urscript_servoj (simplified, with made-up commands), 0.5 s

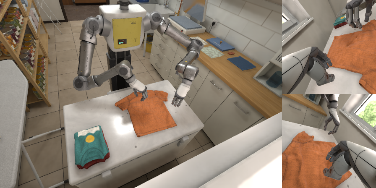R joints 29 29 -42 132 30 -89 28, 516 -53 123, 2 2 -100, 75 67 3, 30, tips 15 28 133, 25 74 135, 7 75 135, -11 76 132. L joints 47 55 -55 111 64 -53 9, 641 168 109, 1 -2 -100, -62 79 -2, 27, tips 15 -29 134, 25 -72 135, 7 -72 135, -11 -73 131. Torso joints 785. Base. Camera 1050 -355 829, -58 33 -74, 41 91 9
right: servoj([0.5059, 0.5083, -0.7378, 2.3069, 0.5196, -1.5451, 0.4866])
right: rq_move(182)
right: set_thumb([0.015, 0.028, 0.133])
right: set_index([0.025, 0.074, 0.135])
right: set_middle([0.007, 0.075, 0.135])
right: set_ring([-0.011, 0.076, 0.132])
left: servoj([0.8281, 0.9657, -0.9523, 1.9331, 1.1246, -0.9250, 0.1626])
left: rq_move(188)
left: set_thumb([0.015, -0.029, 0.134])
left: set_index([0.025, -0.072, 0.135])
left: set_middle([0.007, -0.072, 0.135])
left: set_ring([-0.011, -0.073, 0.131])
set_torso([0.785])
set_base([0.000, 0.000, 0.0000])

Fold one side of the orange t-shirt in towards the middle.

right: servoj([0.6221, 0.3744, -0.8490, 2.1883, 0.5580, -1.5067, 0.4216])
right: rq_move(175)
right: set_thumb([0.015, 0.027, 0.134])
left: servoj([0.9903, 0.8264, -0.9664, 1.5797, 1.5528, -0.9743, -0.4778])
left: set_index([0.025, -0.073, 0.135])
left: set_ring([-0.011, -0.073, 0.132])
